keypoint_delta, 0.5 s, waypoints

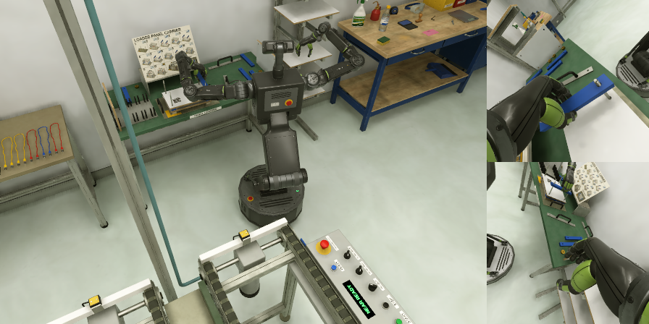R 385 1274 2174, -1 100 1, -97 -1 24, 51, tips 15 14 124, 21 79 125, 4 80 125, -13 80 121, -28 82 110. L -315 1437 2148, 3 100 3, -93 4 -38, 24, tips 15 -28 124, 22 -67 125, 4 -67 125, -13 -66 122, -27 -64 109. Base. Camera 2442, -1 73 68, 100 1 0

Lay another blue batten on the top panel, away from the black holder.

R499500500496500501505500499t500500500i500501500m500500501r500500500l500500500 L504551502506499503478502491t501474491i499514496m500509497r501503499l500500500 B500500500
